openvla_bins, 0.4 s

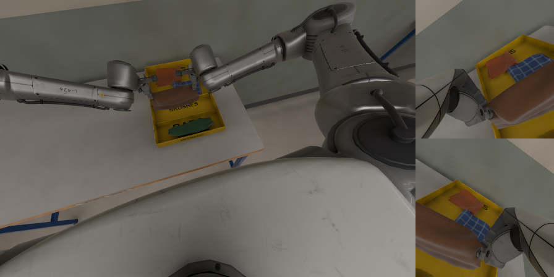R -70 -258 684, -7 45 89, -24 -87 42, 0, tips 17 39 134, 18 54 135, 7 49 68, -11 46 60. L -272 -204 657, 6 41 91, 34 85 -41, 0, tips 17 -41 135, 18 -54 135, 7 -48 68, -11 -47 60. Base. Camera 1463, 0 -43 -90

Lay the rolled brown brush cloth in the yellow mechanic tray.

139 110 147 128 128 128 0 128 128 128 128 128 128 128 128 128 128 128 128 140 110 146 128 128 128 1 128 128 128 128 128 128 128 128 128 128 128 128 128 128 128
